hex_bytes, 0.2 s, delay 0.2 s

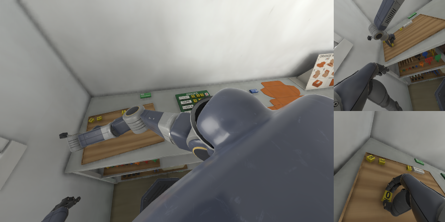R -431 677 314, -17 99 2, 12 0 99, 24, tips 15 29 123, 23 68 125, 6 68 125, -10 40 63, -21 39 56. L -324 553 -59, 0 100 0, 46 0 -89, 96, tips 15 12 123, 21 -106 124, 4 -106 125, -13 -107 122, -28 -104 102. Base. Head -47 52. Camera 706, 0 79 61, 100 0 0

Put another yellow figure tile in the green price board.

79685372C8088197E5E727F37BF82980183281980682481980280D7DE7F87FF7EC7FB802801800800800000800800800800800800800800800800800800800800800800800800800800
